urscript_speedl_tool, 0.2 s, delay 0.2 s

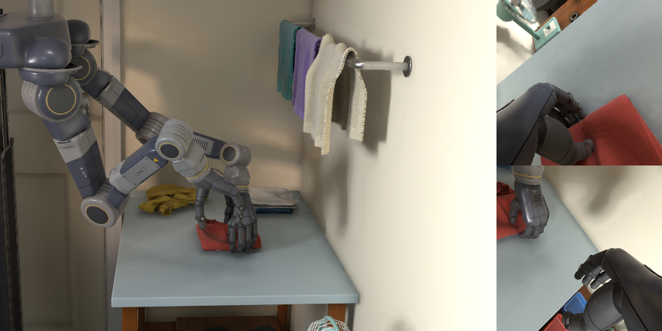R -48 568 1442, 0 100 0, 85 -1 52, 50, tips 15 14 124, 21 80 126, 4 79 125, -12 79 122, -28 82 109. L -8 722 1672, -3 98 17, -21 -17 96, 30, tips 15 -24 124, 21 -68 125, 4 -70 125, -12 -70 122, -28 -72 109. Base. Camera 740, 1 29 96, 100 -5 0

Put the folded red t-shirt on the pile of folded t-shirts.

speedl(in_tool([0.000, 0.000, 0.000, 0.00, 0.00, 0.00]), a=5) # right
rq_move(121) # right
set_thumb([0.000, 0.000, 0.000]) # right
set_index([0.000, 0.000, 0.000]) # right
set_middle([0.000, 0.000, 0.000]) # right
set_ring([0.000, 0.000, 0.000]) # right
set_little([0.000, 0.000, 0.000]) # right
speedl(in_tool([-0.004, 0.015, 0.002, -0.42, -0.03, -0.01]), a=5) # left
rq_move(207) # left
set_thumb([0.000, -0.014, 0.001]) # left
set_index([-0.001, 0.014, 0.005]) # left
set_middle([0.000, 0.014, 0.005]) # left
set_ring([0.000, 0.018, 0.000]) # left
set_little([-0.001, 0.019, 0.000]) # left
set_base([0.000, 0.000, 0.00])
